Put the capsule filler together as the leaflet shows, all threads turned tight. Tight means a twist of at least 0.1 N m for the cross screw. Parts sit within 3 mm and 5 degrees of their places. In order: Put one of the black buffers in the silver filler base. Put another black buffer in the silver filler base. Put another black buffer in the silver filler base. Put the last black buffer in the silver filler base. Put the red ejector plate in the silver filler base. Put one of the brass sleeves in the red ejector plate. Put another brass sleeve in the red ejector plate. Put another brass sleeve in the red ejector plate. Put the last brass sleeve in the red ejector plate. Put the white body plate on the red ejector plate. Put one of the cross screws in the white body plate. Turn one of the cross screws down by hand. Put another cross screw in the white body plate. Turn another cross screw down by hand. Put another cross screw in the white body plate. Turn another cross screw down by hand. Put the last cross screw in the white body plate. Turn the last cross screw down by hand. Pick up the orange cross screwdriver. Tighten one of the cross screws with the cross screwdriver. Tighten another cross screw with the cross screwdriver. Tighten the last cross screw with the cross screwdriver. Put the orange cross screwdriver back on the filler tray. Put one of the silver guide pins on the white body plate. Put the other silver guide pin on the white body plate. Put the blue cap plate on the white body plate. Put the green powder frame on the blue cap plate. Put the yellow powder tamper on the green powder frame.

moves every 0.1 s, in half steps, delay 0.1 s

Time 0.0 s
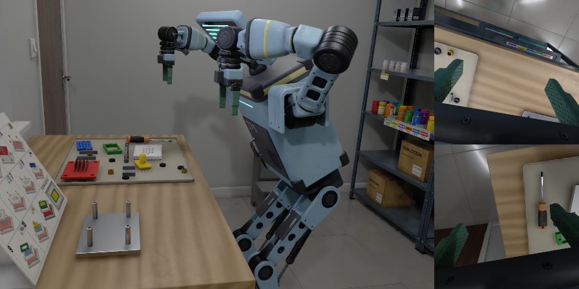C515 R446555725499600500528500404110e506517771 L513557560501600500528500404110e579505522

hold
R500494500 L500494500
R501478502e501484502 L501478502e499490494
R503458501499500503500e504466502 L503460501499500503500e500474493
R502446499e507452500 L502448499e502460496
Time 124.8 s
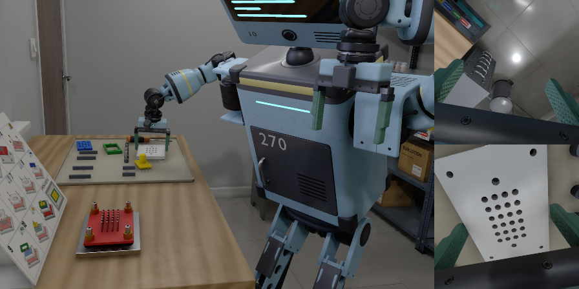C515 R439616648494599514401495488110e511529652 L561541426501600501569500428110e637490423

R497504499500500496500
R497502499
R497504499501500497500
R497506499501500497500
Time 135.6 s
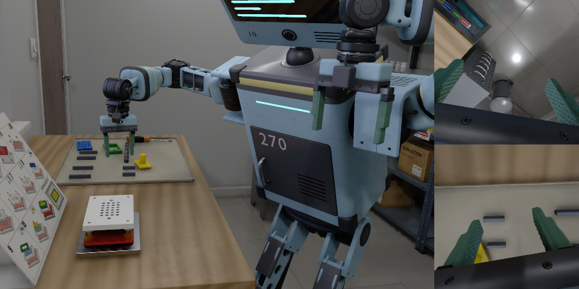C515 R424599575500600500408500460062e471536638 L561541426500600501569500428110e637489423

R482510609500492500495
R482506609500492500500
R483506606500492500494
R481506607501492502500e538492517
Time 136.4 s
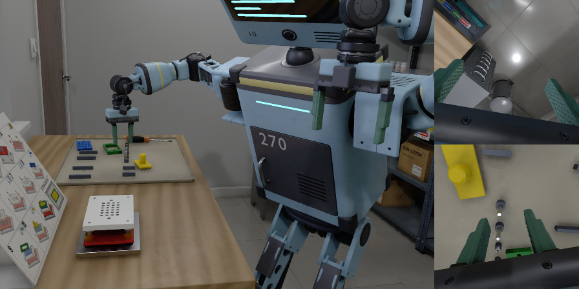C515 R417601618500600500413500451046e487530646 L561541426500600501569500428110e637490423

R481506607501492502495e507504503
R481506607501492502500e497512502
R481506607500492500495
R481508607500492500500
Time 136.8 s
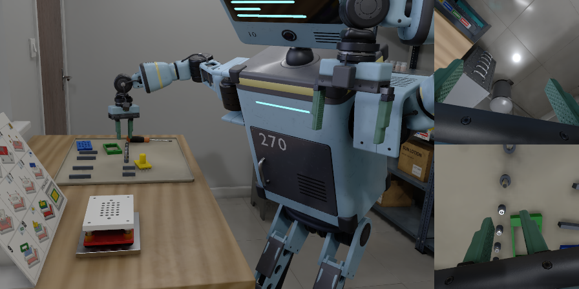C515 R413603645500600500416500446030e488532647 L561541426500600501569500428110e637490423

R481508607503492501495
R481506600503492501500
R485504591502494499500
R489504570500496500500
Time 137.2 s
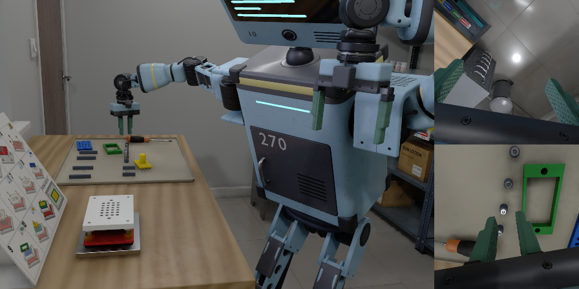C515 R410605667501600500419500441025e480536644 L561541426501600501569500428110e637490422

R490502546501496502500
R496502524
R499500505502500499497
R500500500500500500497
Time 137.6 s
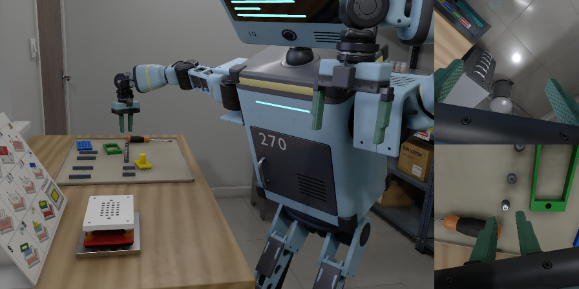C515 R408605676500600500420500440025e476538642 L561541426501600501569500428110e637490423

hold
R500500500500500500500
R500500500
hold
hold
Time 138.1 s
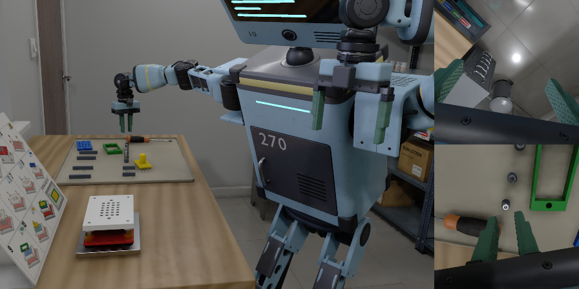C515 R408605676500600500420500440022e476538642 L561541426501600501569500428110e637490423

R503524501500510500500
R503546501500518500500
R500548500500514500500
R500540500e495518496
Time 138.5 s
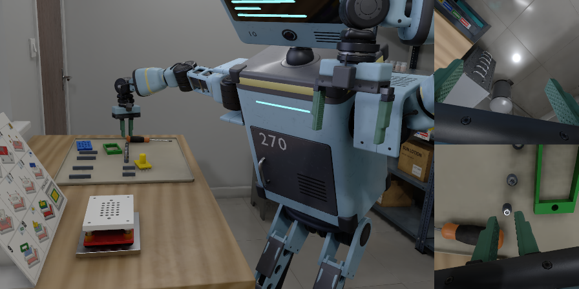C515 R408612676501600500415500447022e475540641 L561541426501600501569500428110e637490423

R503528501
R500516500
R500506500
hold
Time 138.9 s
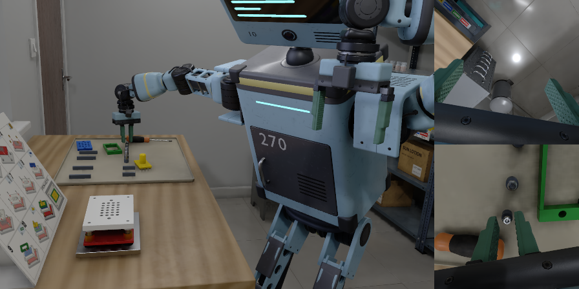C515 R409617676501600500415501447022e474542641 L561541426501600501569500428110e637490423

hold
R500500500500500500478
hold
hold
hold
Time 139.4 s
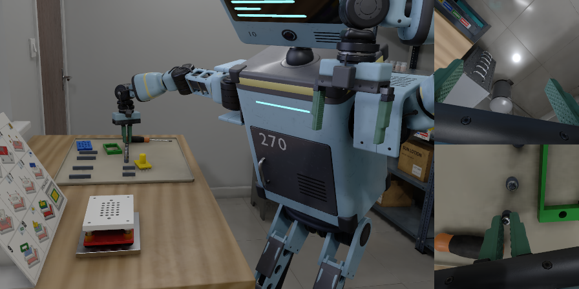C515 R409617676501600500415501447010e474542641 L561541426501600501569500428110e637490423

hold
hold
R500484500
R501464497
R504442484500496500500
